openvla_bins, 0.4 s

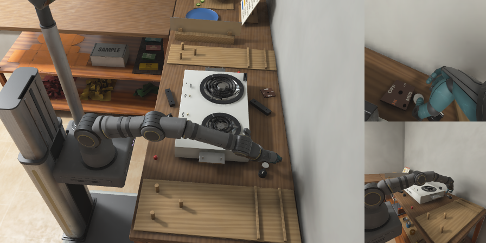R 337 152 1340, 12 34 93, 97 15 -18, 25, tips 13 14 90, 13 65 92, 5 37 62. Base. Camera 1140, 0 -67 -74

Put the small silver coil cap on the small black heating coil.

128 143 145 128 129 129 79 128 128 128 128 128 128 128 128 128 128 128 128
